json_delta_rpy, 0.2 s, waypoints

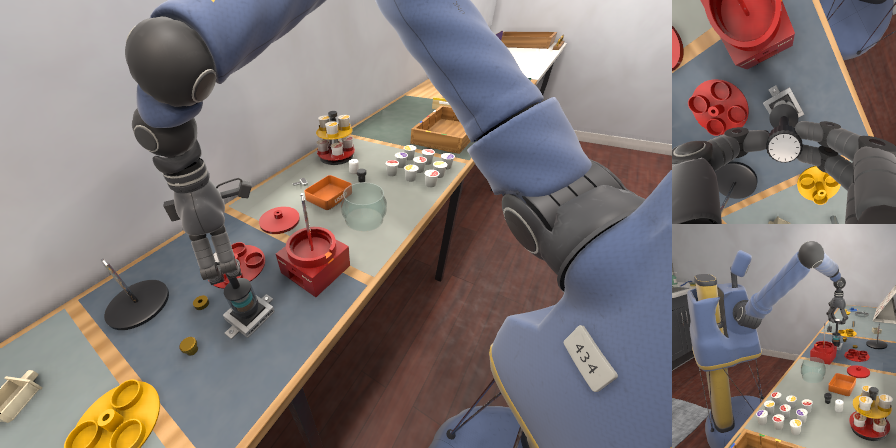R 630 -361 177, 0 0 -100, -16 99 0, 28, tips 0 -27 158, 15 22 159, -15 25 160. Base. Camera 465 77 579, -9 -77 -63, -98 18 -8

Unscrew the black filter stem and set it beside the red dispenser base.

{"arm": {"position": {"x": 0.2, "y": 0.1, "z": 0.6}, "rotation": {"roll": 0.0, "pitch": 0.0, "yaw": 24.0}, "grip": 0.09, "thumb": {"thumb_x": 0.0, "thumb_y": 15.2, "thumb_z": -6.9}, "index": {"index_x": 0.0, "index_y": -13.5, "index_z": -5.9}, "middle": {"middle_x": 0.0, "middle_y": -14.6, "middle_z": -6.1}}}
